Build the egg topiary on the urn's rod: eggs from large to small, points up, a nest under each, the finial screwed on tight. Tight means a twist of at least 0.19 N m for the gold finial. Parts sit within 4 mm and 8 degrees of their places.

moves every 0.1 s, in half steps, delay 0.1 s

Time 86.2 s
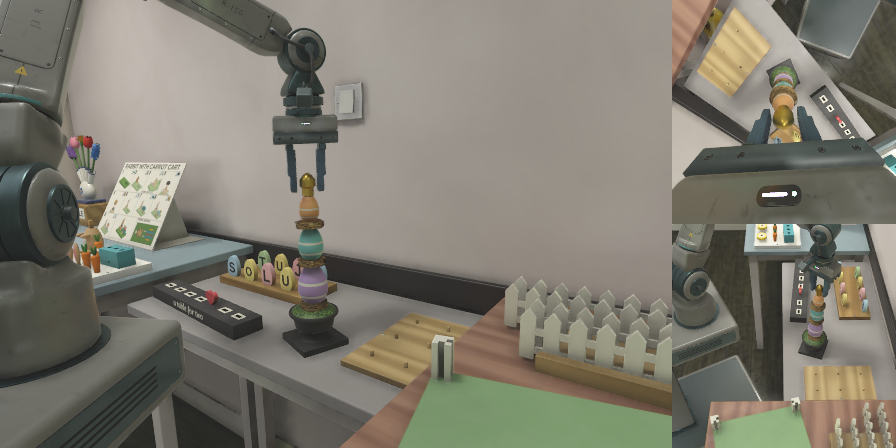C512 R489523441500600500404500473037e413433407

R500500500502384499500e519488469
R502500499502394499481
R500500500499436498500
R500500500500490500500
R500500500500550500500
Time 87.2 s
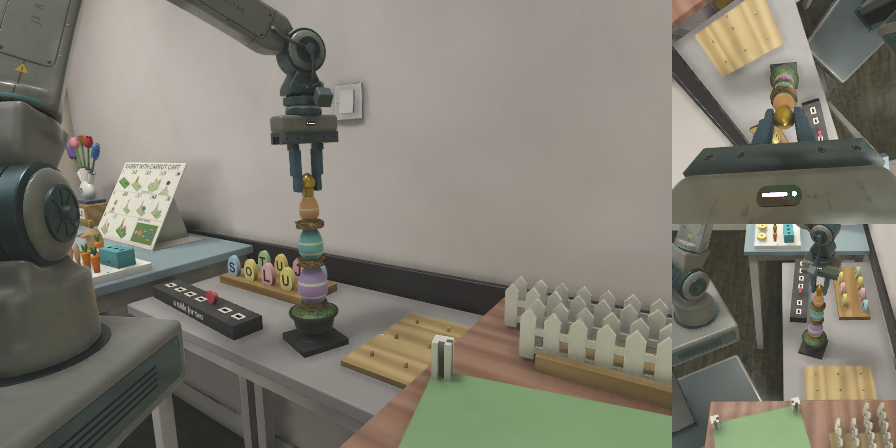C512 R489523441501600500409501458027e414432405

R500500500501614502500
R500500500501614502500e472530551
R499500498501614502500
R499502498501614502500
R499502498501616502500e478540558
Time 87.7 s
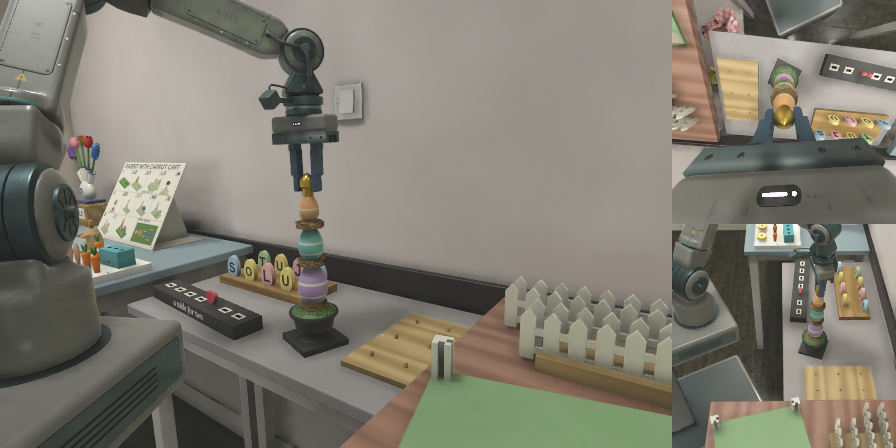C512 R489523441501600500418501557027e407439417

R500502500501616502500
R500502500501614502500e482550557
R500502500501614502500
R500502500501614502500
R500502500501614502500e491554549
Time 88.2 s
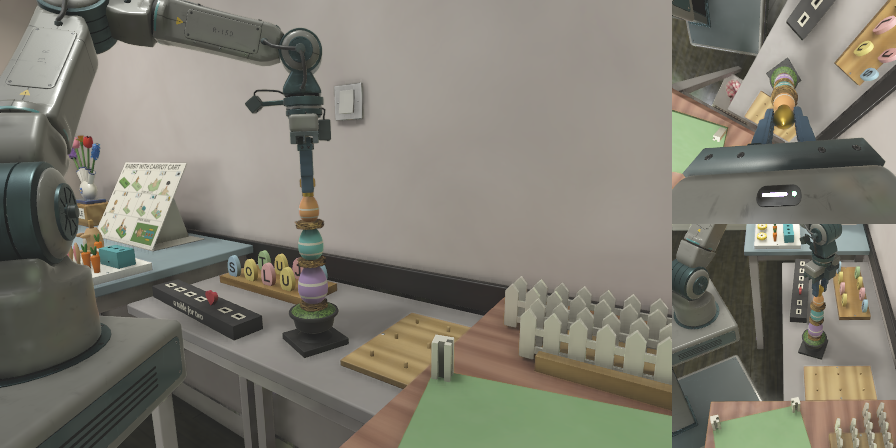C512 R489523441501600500507500600027e401451432

R500502500500614500500
R502502499500616500500
R502502499500616500500e500556541
R502502499500610500500
R502502499500584500500
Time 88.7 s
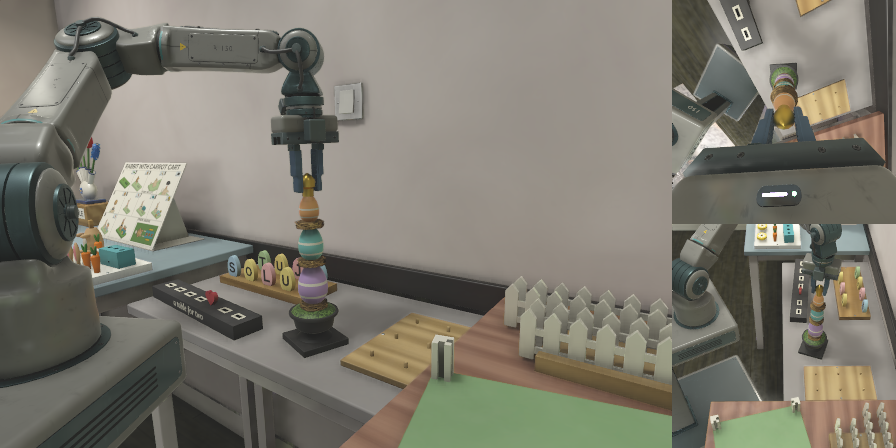C512 R489523441501600500590499544027e400465443

R502502499500556500500e503528519
R502502499500540500500
R502502499500538500500
R502502499500538500500
R503502500500542500500e505522512
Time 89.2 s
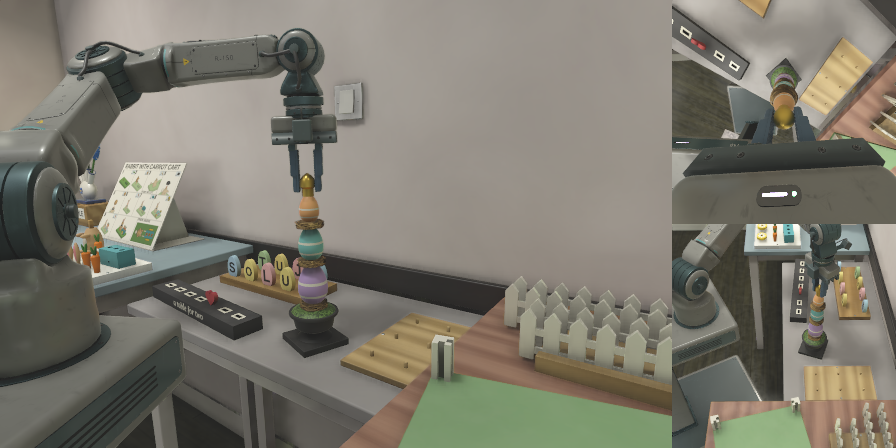C512 R488523441501600500600499491027e400472448

R503502500500568500500
R503502500500588500500e509542521
R503502500500566500500
hold
hold
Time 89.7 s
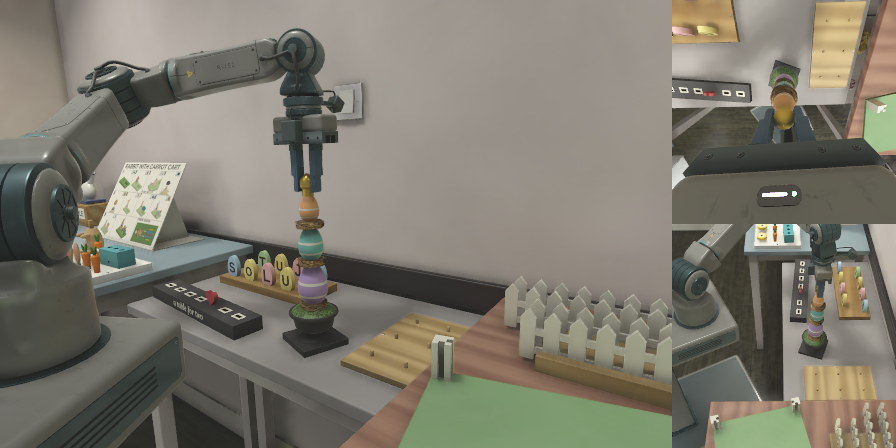C512 R488523441501600500580499439027e402480452

hold
R500500500500500500500
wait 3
R503500500500452500510
R503502500500406500500e495458478
R502502499500384500500
